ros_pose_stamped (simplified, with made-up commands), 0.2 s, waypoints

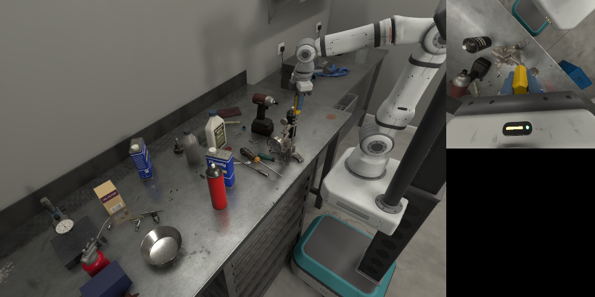R 353 112 310, 5 -1 -100, -74 68 -4, 25. Base. Camera -59 950 853, 56 -53 -64, -74 -67 -10
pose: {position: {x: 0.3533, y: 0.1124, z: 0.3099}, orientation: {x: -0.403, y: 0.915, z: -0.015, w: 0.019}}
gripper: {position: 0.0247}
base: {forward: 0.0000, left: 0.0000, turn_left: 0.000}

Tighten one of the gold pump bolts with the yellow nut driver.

pose: {position: {x: 0.3546, y: 0.1109, z: 0.3099}, orientation: {x: -0.152, y: 0.988, z: -0.008, w: 0.024}}
gripper: {position: 0.0151}
base: {forward: 0.0004, left: 0.0000, turn_left: 0.000}
